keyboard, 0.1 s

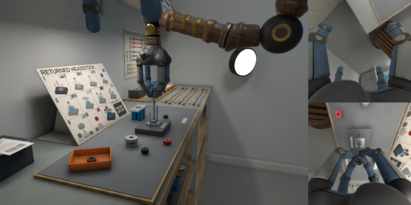R -1 154 829, 0 100 0, -44 1 90, 12, tips 0 -16 179, 15 0 179, 0 16 178, -17 0 179. L -112 -47 249, 0 100 0, 15 0 99, 195, tips 0 110 179, 110 0 179, 0 -110 179, -110 0 179. Base. Camera 322, 0 23 97, 100 0 0

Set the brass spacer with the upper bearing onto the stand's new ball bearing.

R> f4 x12
